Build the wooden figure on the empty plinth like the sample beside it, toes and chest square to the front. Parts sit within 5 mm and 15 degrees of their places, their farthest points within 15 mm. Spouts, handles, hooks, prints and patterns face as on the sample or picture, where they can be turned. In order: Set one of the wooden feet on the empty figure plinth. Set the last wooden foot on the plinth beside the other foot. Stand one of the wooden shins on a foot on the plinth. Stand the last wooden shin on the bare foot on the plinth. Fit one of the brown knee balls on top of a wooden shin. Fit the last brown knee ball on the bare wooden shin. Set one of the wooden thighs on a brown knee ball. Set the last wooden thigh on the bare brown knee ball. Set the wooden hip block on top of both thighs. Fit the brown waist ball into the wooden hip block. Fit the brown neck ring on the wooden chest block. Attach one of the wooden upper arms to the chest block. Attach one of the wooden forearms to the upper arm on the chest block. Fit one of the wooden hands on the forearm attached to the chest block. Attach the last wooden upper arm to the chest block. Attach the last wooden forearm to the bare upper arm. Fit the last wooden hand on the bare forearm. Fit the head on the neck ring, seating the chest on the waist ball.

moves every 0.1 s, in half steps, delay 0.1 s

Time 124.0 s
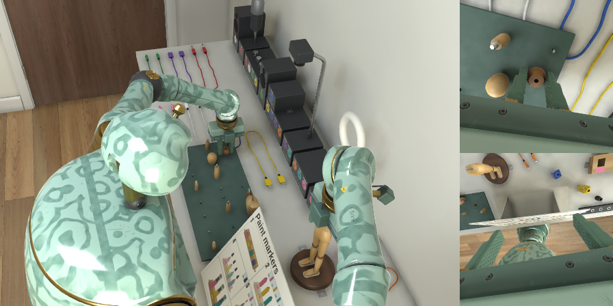C547 R555721398500600500533500406110e545674326 L507822559501600501596499527028e448734532

L531442445
L544446423
L548448414e518480502
L548450414
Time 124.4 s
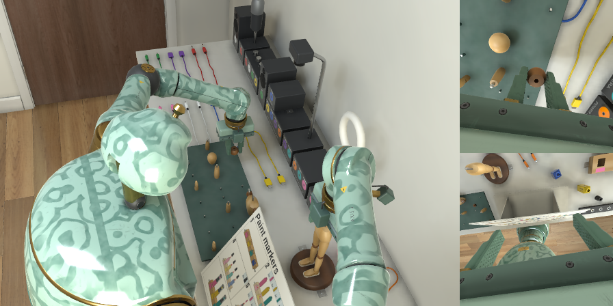C547 R555721398500600500533500406110e545674326 L515810545501600501596498527028e448729533

L548450412
L550450412
L550448412
L550448412500500502500
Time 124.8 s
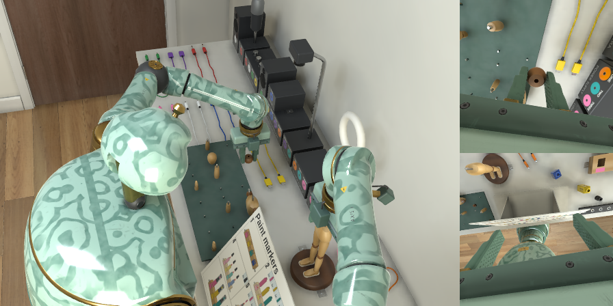C547 R555721398500600500533500406110e545674327 L526800526501600501596498527028e456727532

L550448412
L548450414
L548450414
L550450414e566472476
